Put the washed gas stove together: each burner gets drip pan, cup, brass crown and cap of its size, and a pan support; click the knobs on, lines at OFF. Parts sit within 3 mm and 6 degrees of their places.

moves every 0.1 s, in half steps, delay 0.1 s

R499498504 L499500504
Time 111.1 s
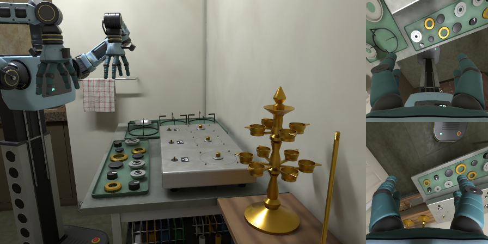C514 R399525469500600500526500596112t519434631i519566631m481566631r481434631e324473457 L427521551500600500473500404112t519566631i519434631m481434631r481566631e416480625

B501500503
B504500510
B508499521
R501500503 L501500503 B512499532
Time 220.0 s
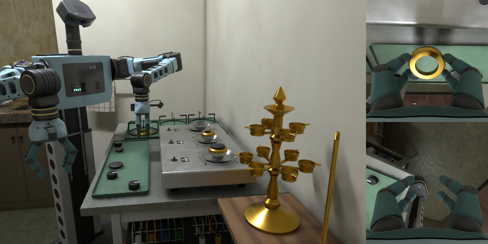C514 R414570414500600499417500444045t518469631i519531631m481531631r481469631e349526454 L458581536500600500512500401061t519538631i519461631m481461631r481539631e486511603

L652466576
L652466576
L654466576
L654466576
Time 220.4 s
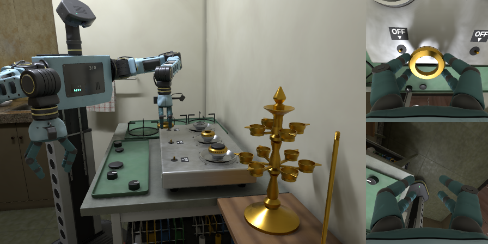C514 R414570414500600499417500444045t518469631i519531631m481531631r481469631e349526454 L482576547500600499511499401061t519538631i519461631m481461631r481539631e486510622

L654468576
L650472575
L635482568e493496521
L615494559e497496509
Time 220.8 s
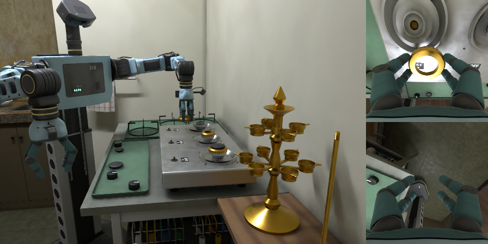C514 R414570414500600499417500444045t518469631i519531631m481531631r481469631e349526454 L505571558499600499511500401061t519538631i519461631m481461631r481539631e483511632

L585508543e499500502
L558518530
L532520517
L516516509501502498500
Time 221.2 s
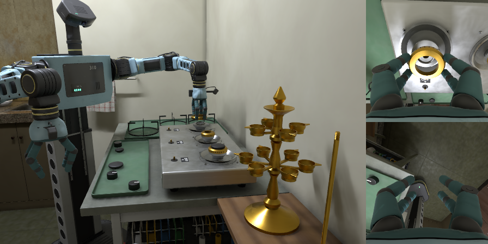C514 R414570414500600499417500444045t518469631i519531631m481531631r481469631e349526454 L518573565500600500511500401061t519538631i519461631m481461631r481539631e483511633

L504508506
hold
hold
L497498501
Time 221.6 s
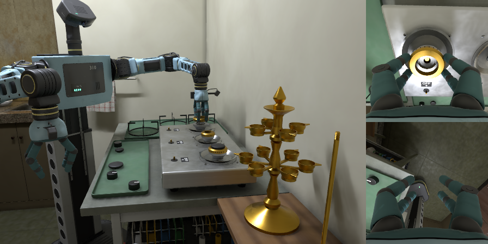C514 R414570414500600499417500444045t518469631i519531631m481531631r481469631e349526454 L520575566500600500510500401061t519538631i519461631m481461631r481539631e483512633

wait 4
L496496501
hold
hold
hold
L494506498
L492514497500498500500
L492520497
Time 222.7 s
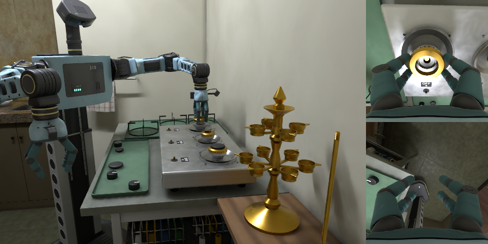C514 R414570414500600499417500444045t518469631i519531631m481531631r481469631e349526454 L520575566500600500511500401061t519538631i519461631m481461631r481539631e483512633

L494518500
L497514501
L497510501
hold
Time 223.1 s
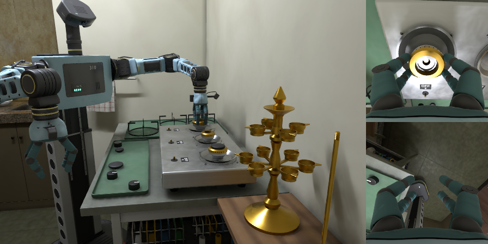C514 R414570414500600499417500444045t518469631i519531631m481531631r481469631e349526454 L519578565500600500511500401061t519538631i519461631m481461631r481539631e483513633

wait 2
Lt500494499i500509499m500509499r500492499
L497494501t500498500i500503500m500503500r500497500
L497480501t500501500i500499500m500499500r500501500
L494464500t500503500i500497500m500497500r500503500
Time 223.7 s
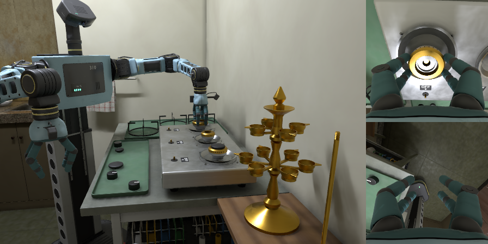C514 R414570414500600499417499444045t518469631i519531631m481531631r481469631e349526454 L519579565500600500511500401063t519539631i519460631m481460631r481539631e483513633

L472452495t500505500i500495500m500495500r500505500
L444454490500502500500t500507500i500494500m500494500r500507500
L403472481502506501500i500496500m500496500r500505500
L368494473502512501500
